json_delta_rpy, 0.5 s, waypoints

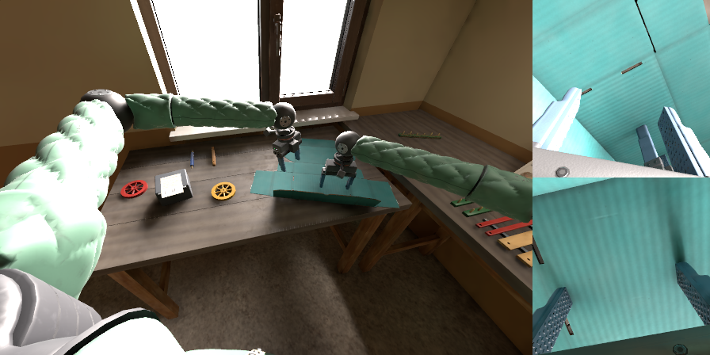R 799 -77 15, 0 0 -100, -19 98 0, 99. L 777 118 109, 9 -20 -98, 85 -50 18, 74. Base. Head 17 42. Camera 141 26 608, 70 22 -68, 29 -96 0

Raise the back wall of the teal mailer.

{"right": {"position": {"x": -2.6, "y": -0.4, "z": -13.4}, "rotation": {"roll": -0.1, "pitch": 0.5, "yaw": 0.6}, "grip": 0.91}, "left": {"position": {"x": 66.5, "y": 49.8, "z": -42.9}, "rotation": {"roll": 7.1, "pitch": 0.6, "yaw": -33.1}, "grip": 0.62}, "base": {"forward": -0.1, "left": 0.0, "turn_left": 0.0}, "head": {"pan": -0.1, "tilt": 0.0}}
